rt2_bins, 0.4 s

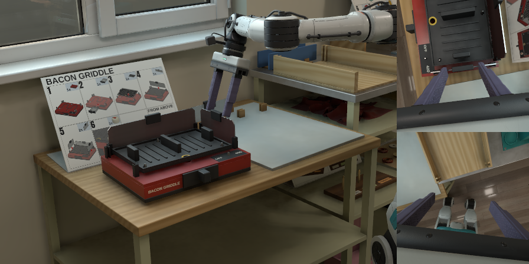R 440 9 457, 0 0 -100, 0 -100 0, 128. L 270 653 160, -13 31 -94, 93 37 0, 72. Base. Camera -1424 1049 698, 93 -18 -33, -21 -98 -4

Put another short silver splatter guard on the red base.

0 128 128 128 128 128 128 0 128 129 134 128 128 128 111 128 128 128
